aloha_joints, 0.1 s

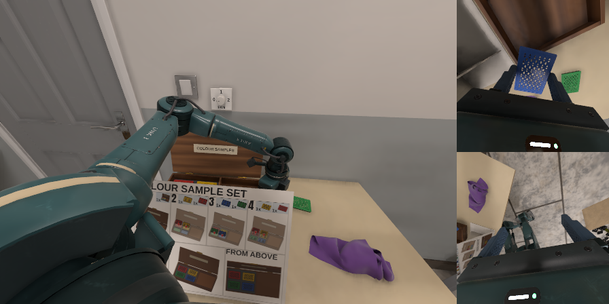R joints 168 70 -135 102 -61 115 -131, 332 -400 415, 0 0 -100, -34 -94 0, 110. L joints 100 39 -114 99 -85 71 -38, 471 179 109, 1 0 -100, 100 -9 1, 64. Torso joints 361. Base. Head 40 33. Camera 97 58 549, 64 54 -55, 64 -77 0
[1.741, 0.676, -1.985, 1.725, -1.485, 1.245, -0.656, 0.58, 2.932, 1.221, -2.359, 1.787, -1.067, 2.001, -2.289, 1.00, 0.361, 0.000, 0.000, 0.000, 0.699, 0.577]

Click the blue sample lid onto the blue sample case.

[1.741, 0.672, -1.985, 1.722, -1.484, 1.247, -0.655, 0.51, 2.931, 1.224, -2.360, 1.785, -1.069, 2.000, -2.293, 1.00, 0.361, -0.014, 0.021, 0.036, 0.696, 0.576]
